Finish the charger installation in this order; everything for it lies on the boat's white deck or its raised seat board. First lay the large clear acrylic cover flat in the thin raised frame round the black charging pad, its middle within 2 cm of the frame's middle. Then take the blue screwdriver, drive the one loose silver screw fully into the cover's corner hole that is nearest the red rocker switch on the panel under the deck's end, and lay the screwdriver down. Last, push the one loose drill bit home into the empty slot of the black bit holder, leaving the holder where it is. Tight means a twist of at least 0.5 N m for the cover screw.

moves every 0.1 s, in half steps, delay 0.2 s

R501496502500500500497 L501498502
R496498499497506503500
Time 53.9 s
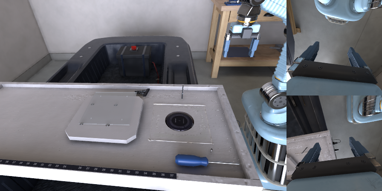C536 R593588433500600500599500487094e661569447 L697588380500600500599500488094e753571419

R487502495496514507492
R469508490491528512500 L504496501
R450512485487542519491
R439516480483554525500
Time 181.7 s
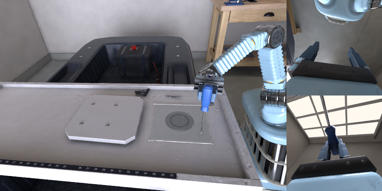C536 R541587362473480406596499473028e627577449 L698588380500600500599500488094e753571419

R509498498501452502500
R508498500501458502500
R508498500499468504500
R506498500499480504500
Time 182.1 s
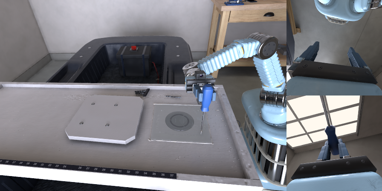C536 R541587361503481402600498503028e616583438 L698588380500600500599500488094e753571419

hold
hold
hold
R502502499501508502500
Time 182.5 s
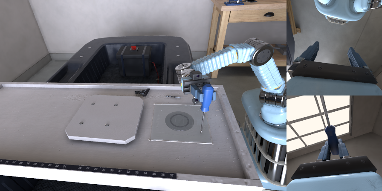C536 R542587362511481402599499511028e613586436 L698588380500600500599500488094e753571419

R502504499501516502500
R500508500501528502500
R496510499504536501500
R496512499504542499500
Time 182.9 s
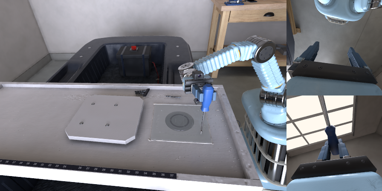C536 R542587362500480402600500500028e617582439 L698588380500600500599500488094e753571419

R496512499506544500500
R496512501506544500500
R496512501506544500500
R496512501504544499500
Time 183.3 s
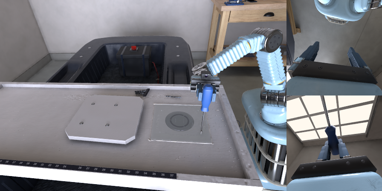C536 R541587362472480406596500471028e627577449 L698588380500600500599500488094e753571419

R496512501504546499500
R495512503504546499500
R497512503505544497500
R497512503505544497500
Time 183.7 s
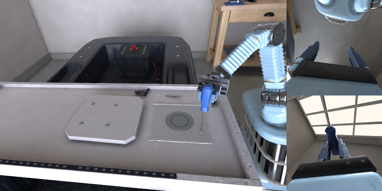C536 R540587362445480419583500444029e633575455 L698588380500600500599500488094e753571419

R498512501505544497500
R495512503505546497500
R495512503503546497500
R495512505503546497500
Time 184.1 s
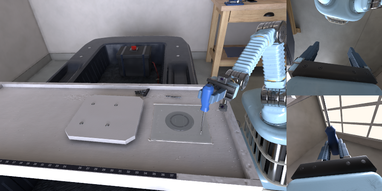C536 R540587362424481438564500423029e635574455 L698588380500600500599500488094e753571419

R495512505502546499500
R497510505502546499500
R497510505500546498500
R497510505500548498500
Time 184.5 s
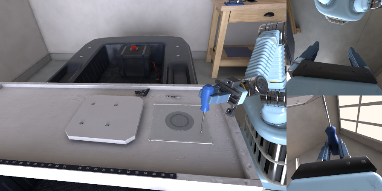C536 R539587363409481462538501408029e633574450 L698588380500600500599500488094e753571419

R497510505500548498500
R499510506500548498500
R498510508500546498500
R499508506500546498500
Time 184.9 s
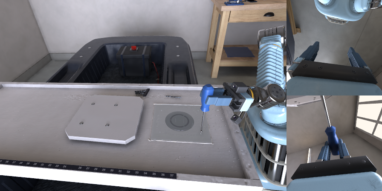C536 R539587364402481491509500400029e628577440 L698588380500600500599500488094e753571419

R500508506500546498500
R502508507502548500500
R502508507500548500500e466542423
R502508507500548498500
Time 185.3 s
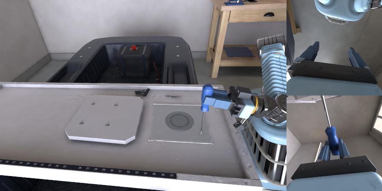C536 R539587365404481520480501402029e622582427 L698588380500600500599500488094e753571419

R502508507500546498500
R505508505500540498500
R505508503500532500500
R503508503500520498500
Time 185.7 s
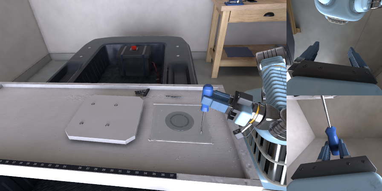C536 R539587365413481546453501412029e618590413 L698588380500600500599500488094e753571419

R501508502500510498500
hold
hold
hold
R502504500500496498500
